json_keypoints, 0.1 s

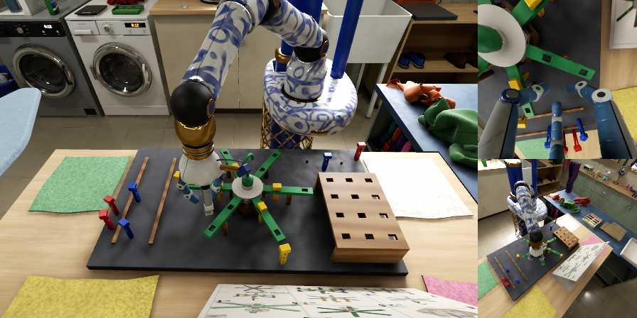R 577 -305 116, 2 -1 -100, 74 -67 2, 32, tips 0 -23 147, 21 12 147, -21 12 147. Base. Camera 965 -214 614, -73 -2 -69, -2 100 -1
{"arm": {"points": [574.4, -303.5, 236.1, 557.9, -287.1, 115.5, 596.5, -322.0, 116.7], "thumb": [0.0, -23.5, 147.0], "index": [21.3, 12.3, 147.0], "middle": [-21.0, 11.5, 147.2]}, "base": [0.0, 0.0, 0.000]}

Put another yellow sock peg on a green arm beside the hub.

{"arm": {"points": [533.3, -341.0, 234.8, 520.1, -320.3, 114.4, 550.9, -362.9, 115.2], "thumb": [0.0, -23.1, 147.0], "index": [21.2, 12.2, 147.0], "middle": [-21.1, 11.6, 147.1]}, "base": [0.0, 0.1, 0.000]}
